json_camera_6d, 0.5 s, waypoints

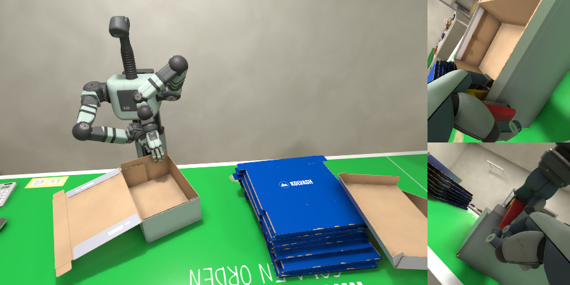R -282 56 1223, 53 85 0, 27 -17 -95, 0, tips 29 55 86, 18 36 54, 4 34 54, -8 31 50. L -263 64 1142, 10 81 58, -38 -51 77, 43, tips 13 -15 104, 21 -67 105, 3 -74 105, -12 -65 102. Base. Camera 766, -1 -85 -53
{"right": {"position": [-0.282, 0.056, 1.223], "rotation": [0.802, -0.504, 0.322, 0.273, -0.171, -0.947], "gripper": 0.000, "thumb": [0.029, 0.055, 0.086], "index": [0.018, 0.036, 0.054], "middle": [0.004, 0.034, 0.054], "ring": [-0.008, 0.031, 0.050]}, "left": {"position": [-0.263, 0.064, 1.142], "rotation": [-0.918, 0.299, -0.260, -0.384, -0.512, 0.768], "gripper": 0.043, "thumb": [0.013, -0.015, 0.104], "index": [0.021, -0.067, 0.105], "middle": [0.003, -0.074, 0.105], "ring": [-0.012, -0.065, 0.102]}, "base": [0.000, 0.000, 0.000]}

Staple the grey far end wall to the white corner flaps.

{"right": {"position": [-0.282, 0.056, 1.223], "rotation": [0.802, -0.504, 0.322, 0.273, -0.171, -0.947], "gripper": 0.000, "thumb": [0.028, 0.055, 0.085], "index": [0.018, 0.036, 0.054], "middle": [0.004, 0.034, 0.054], "ring": [-0.008, 0.031, 0.050]}, "left": {"position": [-0.263, 0.064, 1.142], "rotation": [-0.918, 0.299, -0.260, -0.384, -0.512, 0.768], "gripper": 0.038, "thumb": [0.012, -0.017, 0.105], "index": [0.017, -0.064, 0.105], "middle": [0.004, -0.071, 0.105], "ring": [-0.010, -0.064, 0.102]}, "base": [0.000, 0.000, 0.000]}
